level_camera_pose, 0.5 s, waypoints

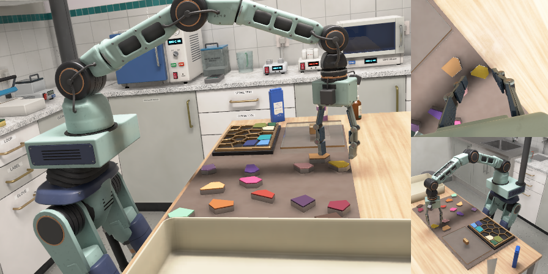R 299 378 1078, 0 100 -1, 77 -1 -64, 70. Base. Camera 447, -3 27 96, 99 12 0
R575594520500600499577499436070 B500500500

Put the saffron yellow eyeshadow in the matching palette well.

R575600520500600500577500437070
